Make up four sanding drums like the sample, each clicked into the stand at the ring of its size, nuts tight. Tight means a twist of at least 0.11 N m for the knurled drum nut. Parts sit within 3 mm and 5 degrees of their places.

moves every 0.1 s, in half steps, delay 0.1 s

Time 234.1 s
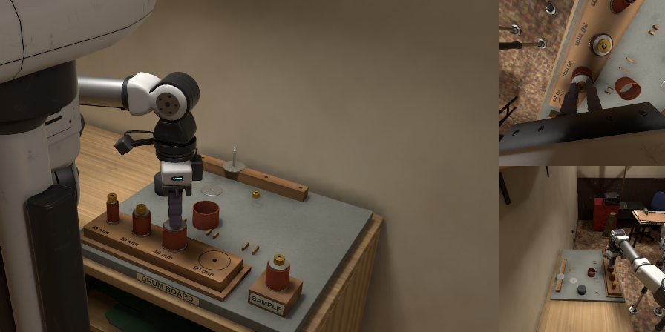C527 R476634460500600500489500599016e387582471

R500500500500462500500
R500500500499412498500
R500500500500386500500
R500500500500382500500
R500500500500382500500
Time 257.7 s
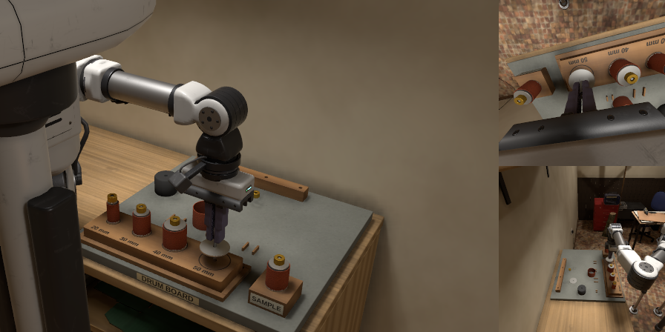C527 R494636451500600500412500547005e410577483

R502510499
R500512500
R500512500
R500510500
R500510500
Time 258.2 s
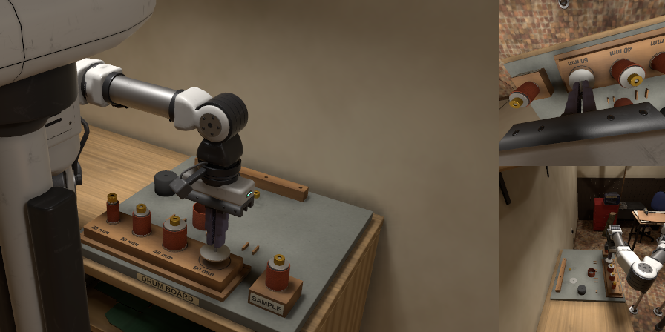C527 R495638451500600500412500547005e411578483

R500512500
R500512500
R500512500
R500510500e498512501
R500506500
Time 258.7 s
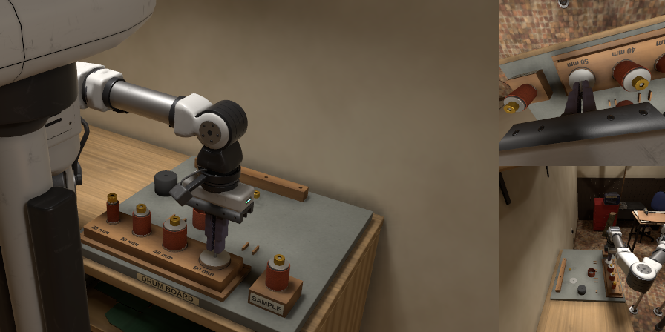C527 R495641451500600500412500547005e411579483

hold
hold
R500504500
R500510500
R500512500
R500516500
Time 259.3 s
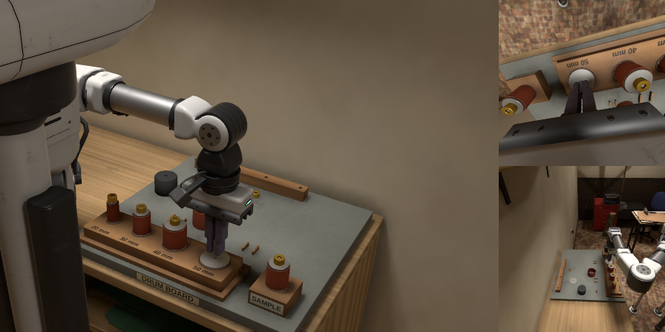C527 R495642451500600500412500547005e411581483

hold
R500514500
R500506500
R500502500500500500519
R500500500
hold
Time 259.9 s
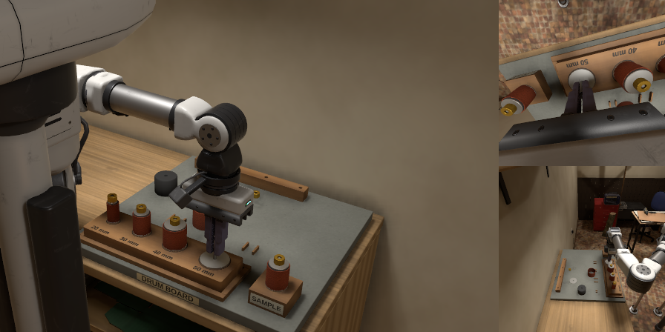C527 R495642451500600500412500547005e411581483

hold
hold
hold
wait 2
R500484500
R500466500
